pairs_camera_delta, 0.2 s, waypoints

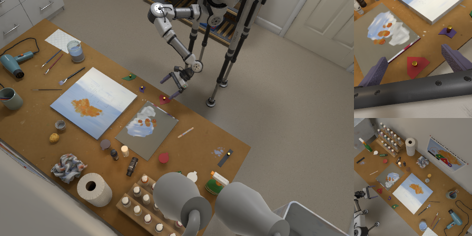R -61 -165 1441, -78 55 30, -43 -82 38, 110. Base. Camera 2065, 9 -45 -89

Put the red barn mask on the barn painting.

position x=-1 y=+3 z=+4 rotation rx=+0.1 ry=+0.3 rz=-0.2 | base forward=+0 left=+0 turn_left=+0.0
